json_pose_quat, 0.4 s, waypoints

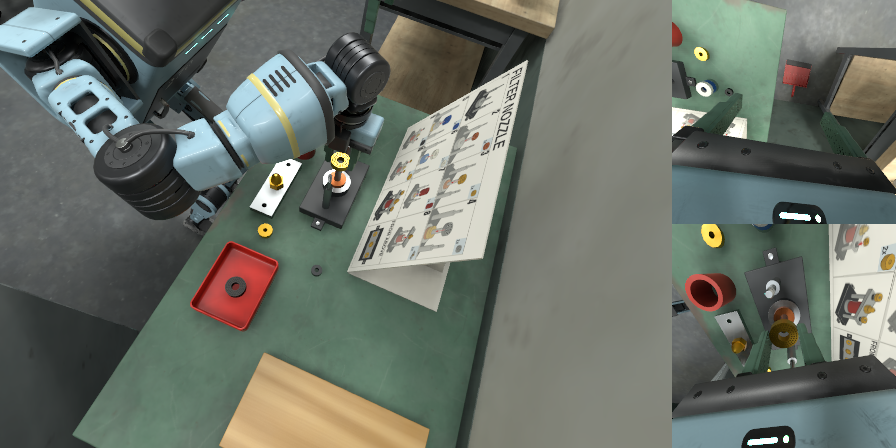R 562 -126 117, 0 0 -100, 100 5 0, 37. L 487 221 197, 0 0 -100, 0 100 0, 110. Base. Camera 674 -513 650, -10 43 -90, 90 43 10
{"right": {"position": [0.562, -0.126, 0.117], "rotation": [0.001, 0.691, 0.723, 0.002], "gripper": 0.037}, "left": {"position": [0.487, 0.221, 0.197], "rotation": [0.000, -0.001, 1.000, 0.000], "gripper": 0.110}, "base": [0.000, 0.000, 0.000]}

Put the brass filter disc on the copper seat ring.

{"right": {"position": [0.562, -0.126, 0.100], "gripper": 0.031}}
